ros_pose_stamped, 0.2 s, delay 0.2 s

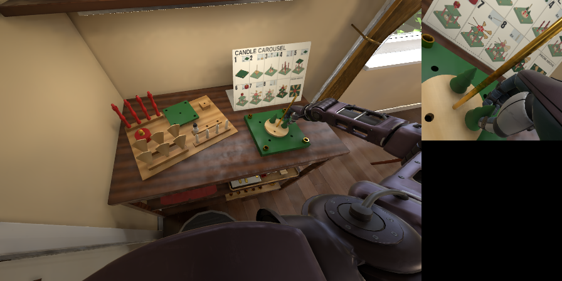R 474 -471 84, 3 2 -100, 97 -22 2, 11, tips 12 28 105, 19 53 106, 6 51 105, -8 34 52, -18 33 47. Base. Camera 118 -19 603, 53 -12 -84, -22 -98 0
pose: {position: {x: 0.4743, y: -0.4708, z: 0.0838}, orientation: {x: -0.781, y: -0.624, z: -0.018, w: 0.001}}
gripper: {position: 0.0109}
thumb: {thumb_x: 0.0123, thumb_y: 0.0285, thumb_z: 0.1049}
index: {index_x: 0.0195, index_y: 0.0531, index_z: 0.1056}
middle: {middle_x: 0.0056, middle_y: 0.0509, middle_z: 0.1045}
ring: {ring_x: -0.0079, ring_y: 0.0344, ring_z: 0.0516}
little: {little_x: -0.0178, little_y: 0.0332, little_z: 0.0468}
base: {forward: 0.0000, left: 0.0000, turn_left: 0.000}

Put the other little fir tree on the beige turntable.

pose: {position: {x: 0.4907, y: -0.4714, z: 0.0836}, orientation: {x: -0.632, y: -0.774, z: -0.018, w: 0.003}}
gripper: {position: 0.0000}
thumb: {thumb_x: 0.0132, thumb_y: 0.0316, thumb_z: 0.1042}
index: {index_x: 0.0191, index_y: 0.0504, index_z: 0.1050}
middle: {middle_x: 0.0056, middle_y: 0.0496, middle_z: 0.1047}
ring: {ring_x: -0.0079, ring_y: 0.0345, ring_z: 0.0514}
little: {little_x: -0.0176, little_y: 0.0332, little_z: 0.0468}
